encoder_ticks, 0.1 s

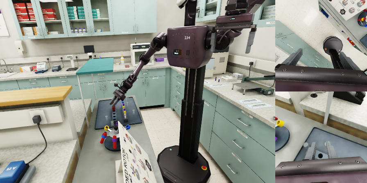R joints -26 53 -10 105 3 -35 52, 473 -416 153, 71 -21 -67, -17 -98 13, 30. L joints -7 144 20 100 -84 54 117, 421 353 608, 0 0 -100, 0 -100 0, 110. Torso joints 941. Base. Camera 1098 518 684, -66 -66 -36, -70 72 -5
1756,2647,1938,3237,2088,1652,2645,30,1963,3689,2274,3184,1096,2659,3378,110,941,0,0,2048

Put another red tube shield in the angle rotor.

1663,2645,2016,3248,2096,1652,2729,30,1963,3690,2273,3183,1095,2660,3377,110,941,0,0,2048
